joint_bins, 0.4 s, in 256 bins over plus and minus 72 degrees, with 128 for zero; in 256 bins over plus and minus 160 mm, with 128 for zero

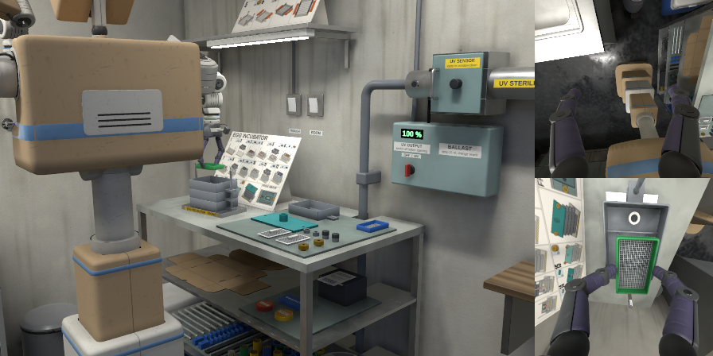R joints 110 7 121 87 59 21 72, 391 -512 179, -1 1 -100, -23 97 1, 51, tips 0 -18 146, 0 49 146. L joints 142 1 -129 82 -61 55 -103, 431 124 398, 1 0 -100, -1 -100 0, 126, tips 0 75 146, 0 -74 147. Torso joints 636. Base. Camera -1263 429 458, 80 -58 -18, -59 -81 -1

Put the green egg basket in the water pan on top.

121 129 132 125 125 123 129 72 128 128 128 128 128 128 128 128 128 128 128 128 128 255 128 128 128 128 128 128 128 128 128 128
